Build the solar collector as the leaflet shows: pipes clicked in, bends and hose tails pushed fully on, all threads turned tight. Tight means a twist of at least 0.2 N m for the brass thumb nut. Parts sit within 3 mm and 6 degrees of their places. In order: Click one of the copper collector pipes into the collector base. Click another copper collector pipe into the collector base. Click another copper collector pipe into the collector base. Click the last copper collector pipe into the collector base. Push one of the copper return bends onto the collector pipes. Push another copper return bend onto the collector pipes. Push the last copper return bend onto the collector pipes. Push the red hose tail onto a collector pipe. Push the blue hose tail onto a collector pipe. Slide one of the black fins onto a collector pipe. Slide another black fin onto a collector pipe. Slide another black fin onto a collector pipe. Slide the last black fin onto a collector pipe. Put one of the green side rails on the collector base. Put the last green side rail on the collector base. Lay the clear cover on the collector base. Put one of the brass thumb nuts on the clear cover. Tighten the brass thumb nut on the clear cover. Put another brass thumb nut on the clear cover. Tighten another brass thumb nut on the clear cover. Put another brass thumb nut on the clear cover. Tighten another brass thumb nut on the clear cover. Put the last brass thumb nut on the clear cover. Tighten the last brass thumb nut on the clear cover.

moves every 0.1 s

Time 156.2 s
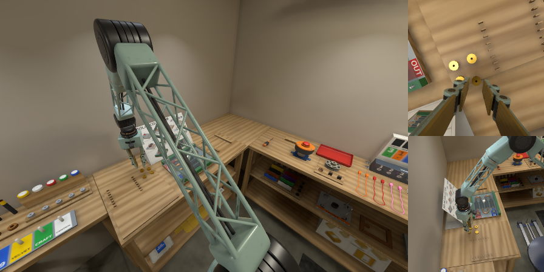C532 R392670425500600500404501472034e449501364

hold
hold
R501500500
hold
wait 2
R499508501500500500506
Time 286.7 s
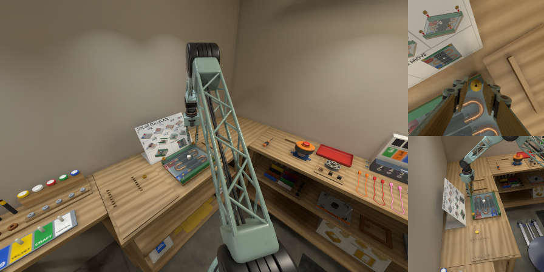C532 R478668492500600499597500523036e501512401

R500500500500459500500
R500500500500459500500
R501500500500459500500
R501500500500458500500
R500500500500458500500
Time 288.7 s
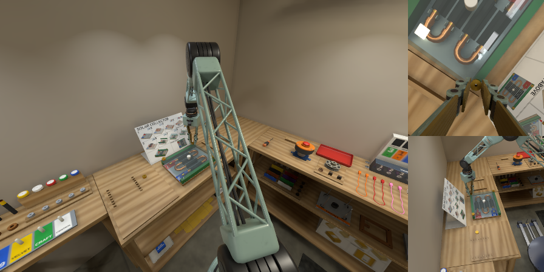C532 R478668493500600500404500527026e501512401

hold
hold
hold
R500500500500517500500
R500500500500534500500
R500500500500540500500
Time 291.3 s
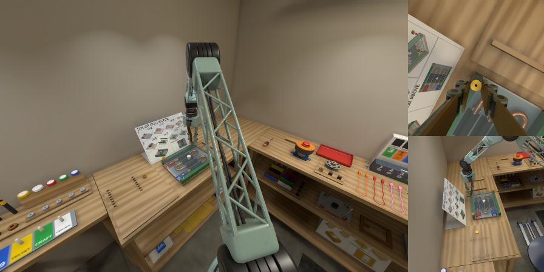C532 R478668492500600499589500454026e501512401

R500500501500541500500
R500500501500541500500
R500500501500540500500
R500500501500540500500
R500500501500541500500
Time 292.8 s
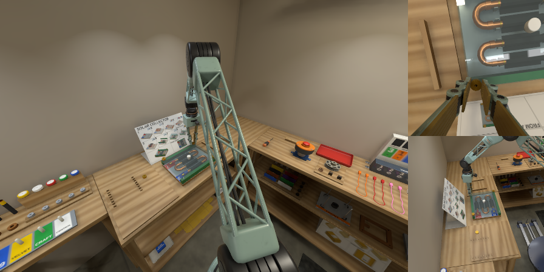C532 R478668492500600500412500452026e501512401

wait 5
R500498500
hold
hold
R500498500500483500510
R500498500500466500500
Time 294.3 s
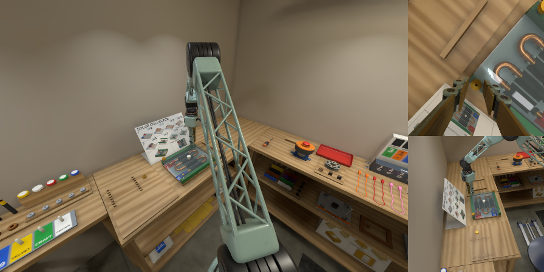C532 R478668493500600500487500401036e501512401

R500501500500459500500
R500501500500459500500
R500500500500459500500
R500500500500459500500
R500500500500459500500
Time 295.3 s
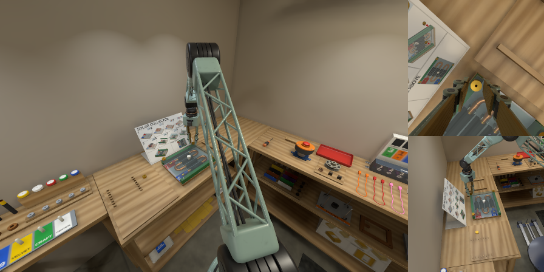C532 R478668493500600500599500484036e501512402

R500500500500459500500
R500500500500459500500
R500500500500459500500
R500500500500458500500
R500500500500459500500
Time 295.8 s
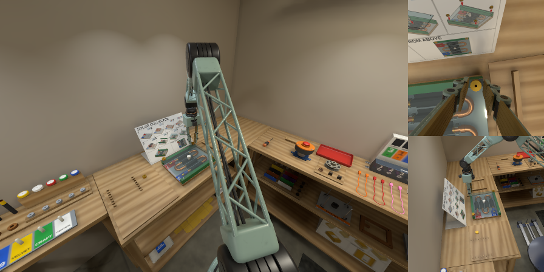C532 R478668493500600500582500557036e501512401

R500500500500459500500
R500500500500459500500
R500500500500459500500
R500500500500459500500
R500500500500459500500
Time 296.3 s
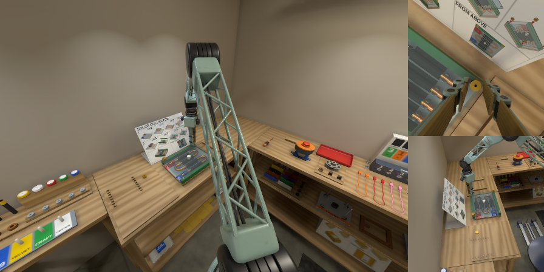C532 R478668493500600500519500598036e501512401

R500500500500459500500
R500500500500459500500
R500500500500458500500
R500500500500458500500
R500500500500459500500
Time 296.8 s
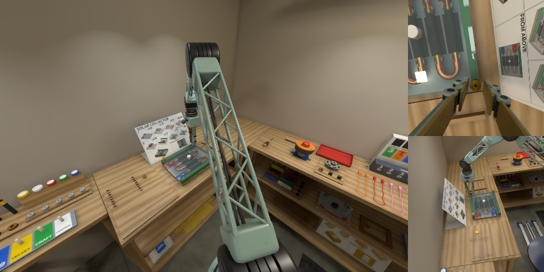C532 R478668493500600500445500583036e501512401

R500500500500459500500
R500500500500459500500
R500500500500461501464
R500499500500471501500
R501500500500483500500
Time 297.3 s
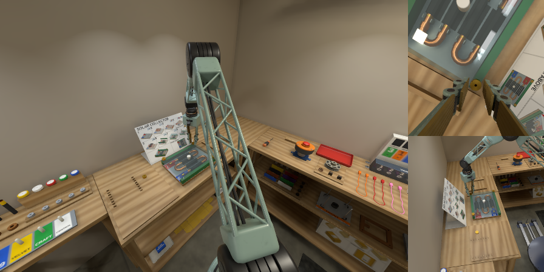C532 R478668493500600500406500533032e501512401

R500500500500493500500
hold
hold
hold
hold
R500500500500517500500
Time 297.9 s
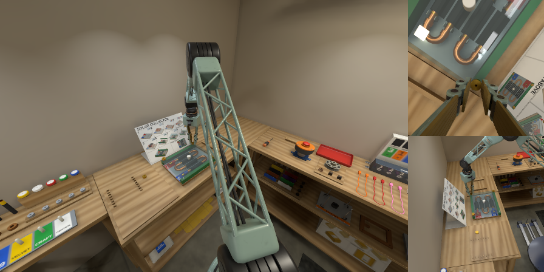C532 R478668492500600500405500532026e501512401

R500500500500533500500
R500500500500540500500
R500500500500540500500
R499500500500540500500
R499500500500540500500
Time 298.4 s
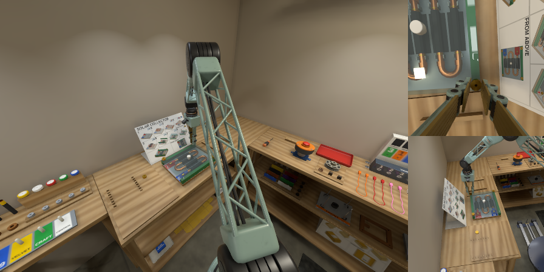C532 R478668492500600500452500588026e501512401

R499500500500541500500
R500500501500541500500
R500500501500540500500
R499500501500540500500
R499500501500540500500
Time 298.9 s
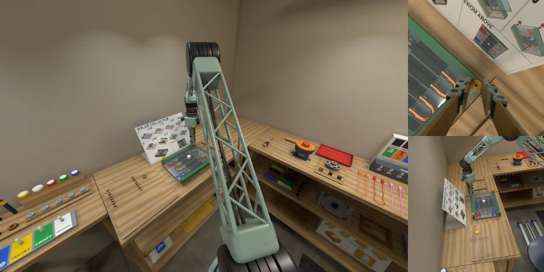C532 R478668492500600500525500597026e501512401

R499500501500540500500
R500500501500540500500
R499500501500540500500
R499500501500540500500
R499500501500541500500
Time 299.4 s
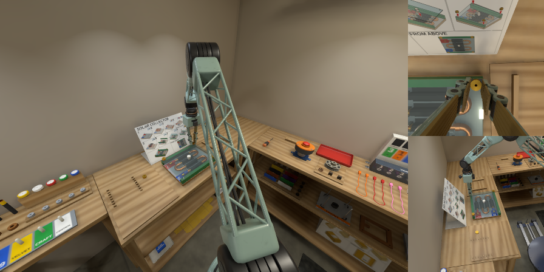C532 R478668492500600500584500554026e501512401

R500500501500541500500
R500500501500542500500
R500500501500542500500
R500500501500542500500
R500500501500542500500
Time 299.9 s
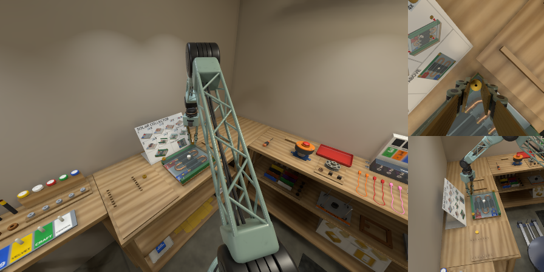C532 R478668492500600500598500479026e501512401

R500500501500542500500
R500500501500542500500
R500500501500542500500
R500500501500542500500
R500500501500542500500
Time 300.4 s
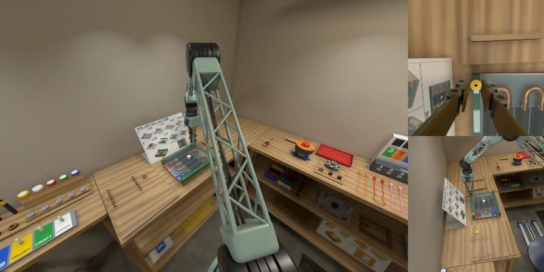C532 R478668492500600499554499416026e501512402

R500500501500541500500
R500500501501542500500
R500500501500541500500
R500500501500541500500
R500500500501540500500
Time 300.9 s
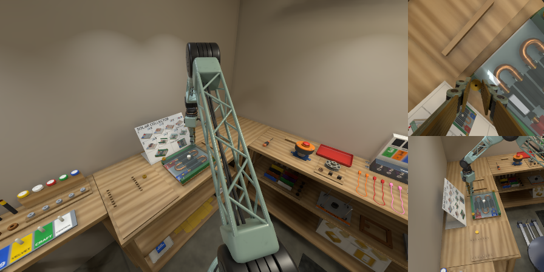C532 R478668492500600500480500402026e501512402

R500500500500540500500
R500500500500540500500
R500499500500541500500
R500499500500540500500
R500499500500536500500
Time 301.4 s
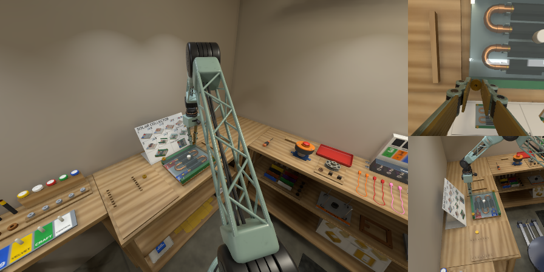C532 R478668492500600500419500442026e501512401

R500499500500522500500
hold
R500499500500501500500
hold
hold
R500499500500483500510
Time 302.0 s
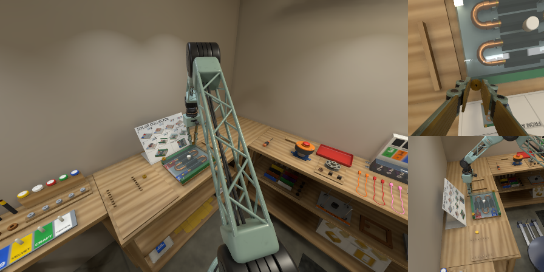C532 R478668492500600500413500451026e501512401

R500500500500466500500
R500500500500459500500
R500500500500458500500
R500500500500458500500
R500500500500459500500
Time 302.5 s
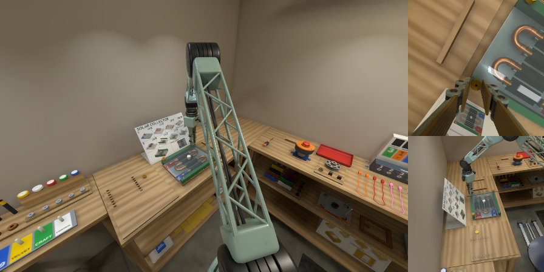C532 R478668492500600500471500404034e501512401

R500500500500459500500
R500500500500459500500
R500500500500459500500
R500500500500460500500
R500501500500459500500
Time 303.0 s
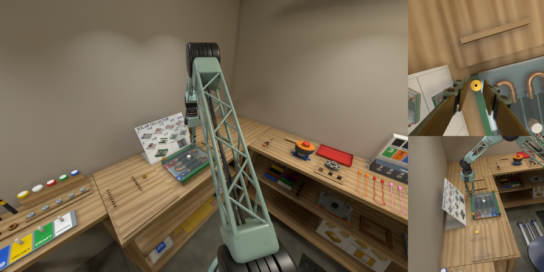C532 R478668492500600500546500411036e501512401

R500501500500459500500
R500500500500459500500
R500499500500459500500
R500500500500459500500
R500500500500459500500
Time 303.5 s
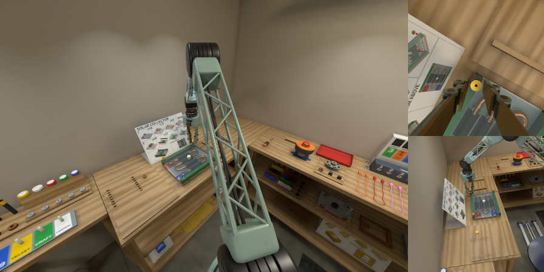C532 R478668492500600500595500468036e501512401

R500500500500459500500
R500500500500460500500
R500500500500460500500
R500500500500459500500
R500500500500459500500
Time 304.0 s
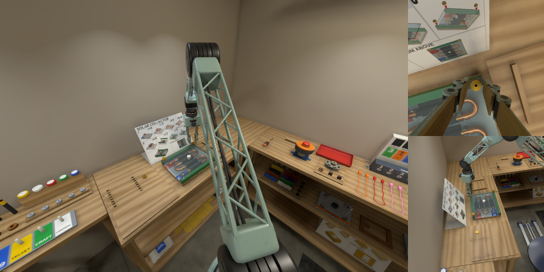C532 R478668492500600500590500543036e501512401

R500500500500459500500
R500500500500459500500
R500500500500459500500
R500500500500459500500
R500500500500459500500
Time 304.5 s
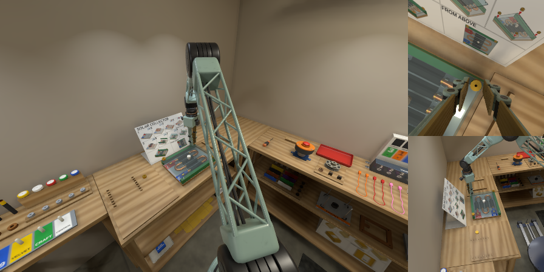C532 R478668492500600500535500594036e501512401

R500500500500459500500
R500500501500459500500
R500500500500459500500
R500500500500459500500
R500500500500459500500
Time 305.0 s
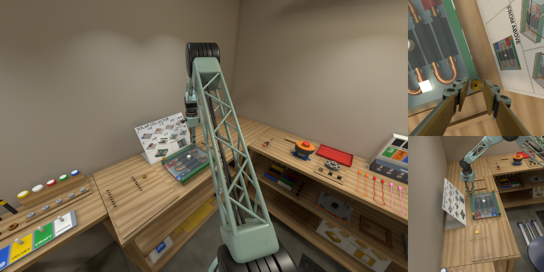C532 R478668493500600500460500592036e501512401

R500500500500459500500
R500500500500459500500
R500500500500459500500
R500500500500461500464
R500500500500472500500
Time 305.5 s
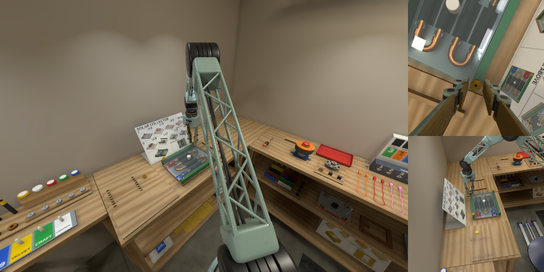C532 R478668492500600500409500541036e501512401

R500500500500483500500
hold
R500500500500498501500
hold
hold
hold
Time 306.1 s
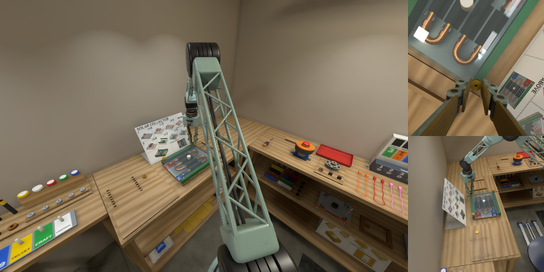C532 R478668492500600500405500532026e501512401

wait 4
R500501500
hold
hold
R500501500500517500500
R500501500500535500500
R500501500500542500500
R500501500500542500500
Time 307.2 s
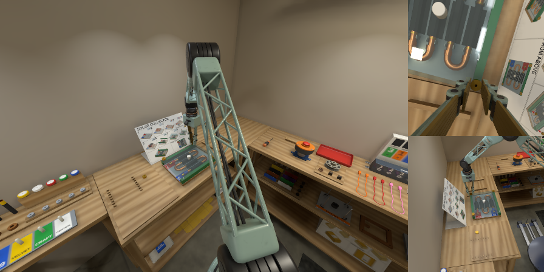C532 R478668492500600500426500567026e501512401

R500501500500542500500
R500501500500542500500
R499501500500542500500
R499501501500542500500
R500501501500541500500
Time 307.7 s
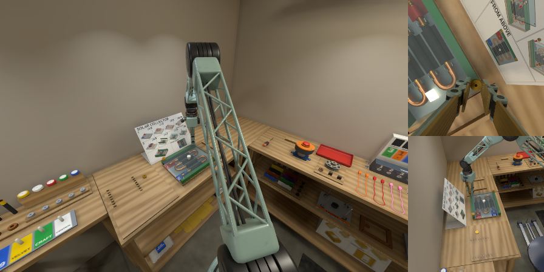C532 R478668492500600500495500600026e501512401

R500501501500541500500
R500501501500542500500
R499500501500542500500
R499500501500542500500
R500500501500542500500
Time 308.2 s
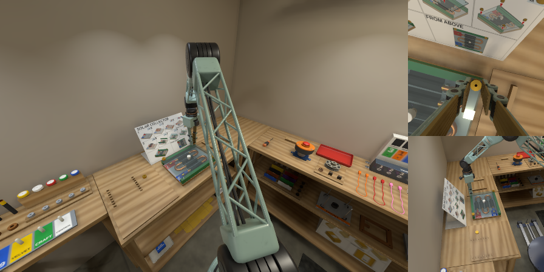C532 R478668492500600500566500575026e501512401

R500500501500541500500
R500500501500541500500
R500500501500542500500
R500500501500542500500
R500500501500542500500
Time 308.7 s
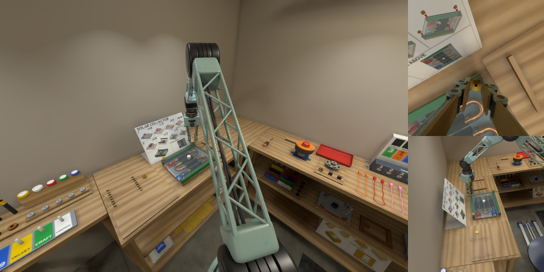C532 R478668492500600499600500507026e501512402

R500500501501542500500
R500500501501542500500
R500500501500541500500
R500500501500541500500
R500500501500542500500
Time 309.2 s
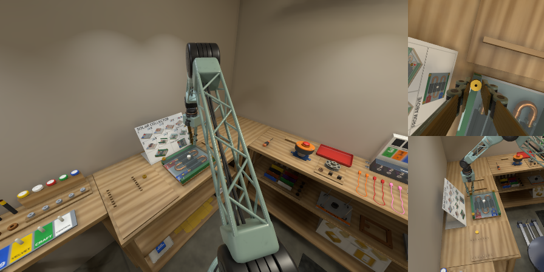C532 R478668492500600499576500435026e501512402

R500500501500542500500
R500500501500542500500
R500500501500542500500
R500500501500542500500
R500500501500542500500
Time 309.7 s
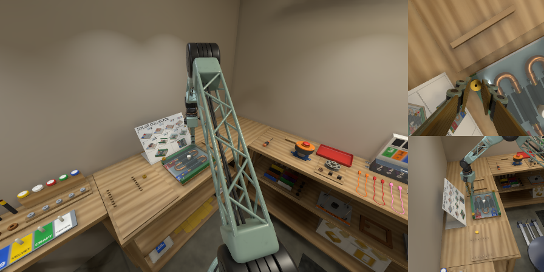C532 R478668492500600500507500400026e501512402

R500500500500541500500
R500500500500541500500
R500500500500542500500
R500500501500542500500
R500500501500542500500
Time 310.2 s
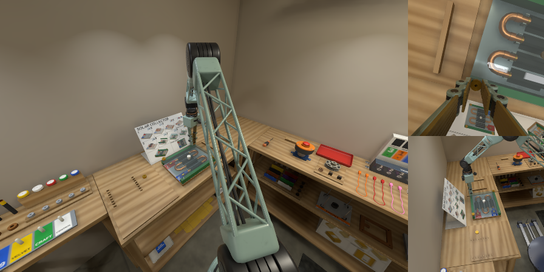C532 R478668492500600500435500424026e501512402

R500500500500539500500
R500500500500524500500
hold
R500500500500501500500
hold
hold
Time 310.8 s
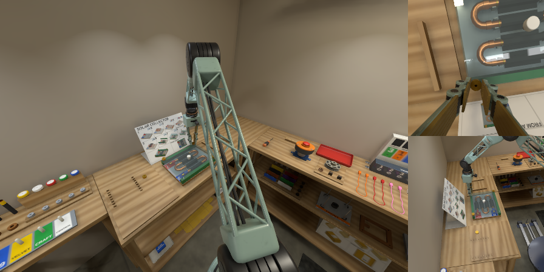C532 R478668492500600500412500453026e501512401

R500500500500483500510
R500500500500466500500
R500500500500459500500
R500500500500459500500
R500500500500460500500
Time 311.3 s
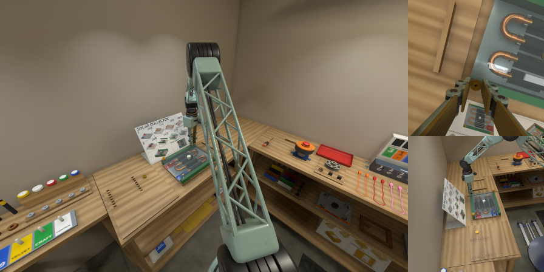C532 R478668492500600500450500414034e501512401

R500500501500460500500
R500500501500460500500
R500501500500459500500
R500501500500459500500
R500500500500460500500
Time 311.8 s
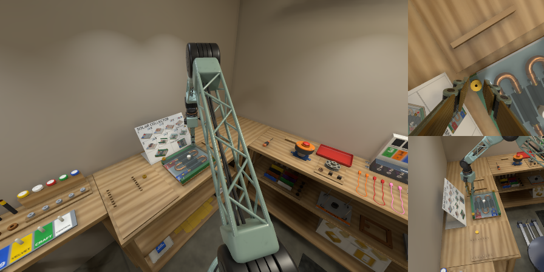C532 R478669493500600500523500403036e501512402

R500500500500460500500
R500500500500460500500
R500500500500459500500
R500500500500459500500
R500500500500460500500
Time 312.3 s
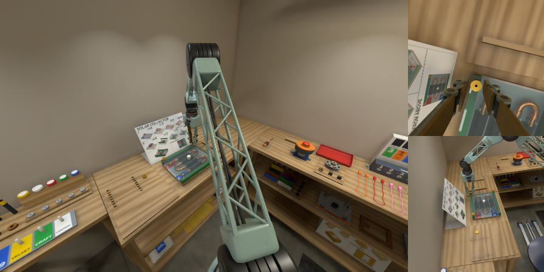C532 R478668493500600500584500445036e501512402

R500500500500460500500
R500500500500459500500
R500500500500460500500
R500500500500460500500
R500500500500460500500
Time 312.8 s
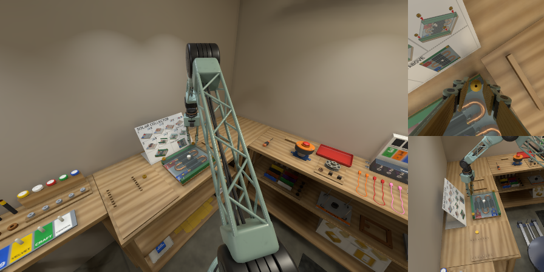C532 R478669493500600500599500517036e501512402

R500500500500460500500
R500500500500460500500
R500500500500459500500
R500500500500459500500
R500500500500460500500
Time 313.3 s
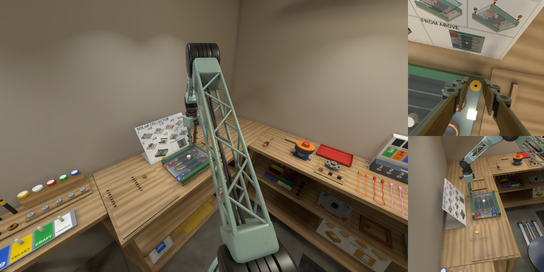C532 R478669493500600500559500580036e501512402

R500500500500460500500
R500500500500460500500
R500500500500460500500
R500500500500459500500
R500500500500459500500
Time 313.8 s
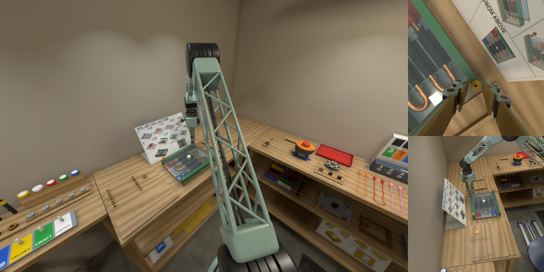C532 R478668493500600500488500599036e501512402

R500500500500460500500
R500500500500460500500
R500500500500460500500
R500500500500459500500
R500500500500461500464
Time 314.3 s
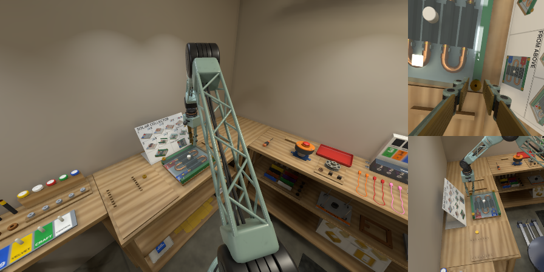C532 R478669492500600500423500564036e501512401

R500500500500471500500
R500500500500482500500
R500500500500492500500
hold
hold
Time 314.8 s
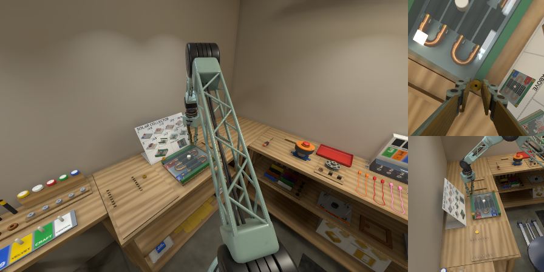C532 R478669492501600500407500537026e500512402

hold
hold
R500500500500517501500
R500500500500534501500
R500500500500541500500
R500500500500541500500
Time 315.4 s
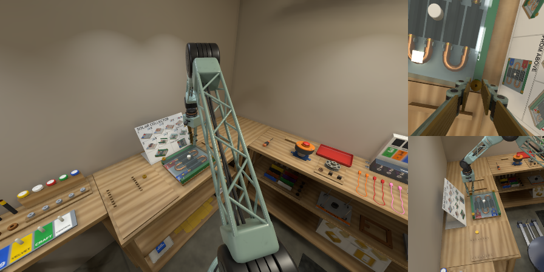C532 R478669492500600500429501570026e501512402

R500500500501541500500
R500500500501541500500
R500499500500542500500
R500499501500541501500
R500499500501541501500
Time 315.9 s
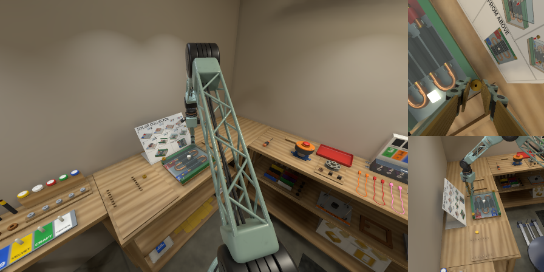C532 R478669492500600500498500600026e501512402

R500499501500541500500
R499499501500541500500
R499499501500541500500
R500499501501541500500
R500499501501542500500
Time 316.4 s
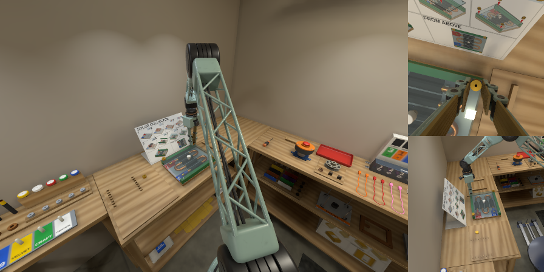C532 R478669492500600499568500573026e501513402

R500499501501542500500
R500499501501541500500
R500499501500541500500
R500499501500541500500
R500499501501541500500
